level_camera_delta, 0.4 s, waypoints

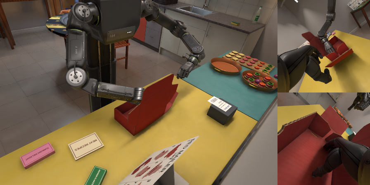R 114 705 737, 1 100 1, 77 -1 64, 75, tips 12 -7 104, 17 82 105, 3 80 104, -10 81 102, -23 81 89. L 291 570 900, -24 93 -28, 61 37 71, 23, tips 14 -15 91, 14 -64 91, 5 -37 62, -9 -34 55, -19 -34 49. Base. Camera 718, 5 61 79, 100 -8 0

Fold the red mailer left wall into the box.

R498510500499500502485t500506501i500497501m500500501r500500500l500501499 L505501502499500501501t500502503i500497505m500500504r500501501l501501502 B500500500
